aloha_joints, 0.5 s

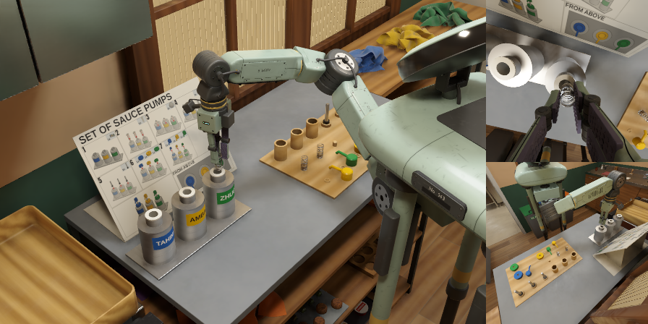R joints 11 117 -73 95 -61 104 57, 568 316 192, 0 -1 -100, 55 -83 1, 18. Torso joints 609. Base. Camera -486 831 1042, 70 -39 -60, -50 -86 -3
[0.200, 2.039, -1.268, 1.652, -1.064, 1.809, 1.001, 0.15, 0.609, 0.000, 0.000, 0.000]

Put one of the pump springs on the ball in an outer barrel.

[0.192, 2.038, -1.274, 1.653, -1.067, 1.798, 1.007, 0.12, 0.609, 0.000, 0.000, 0.000]
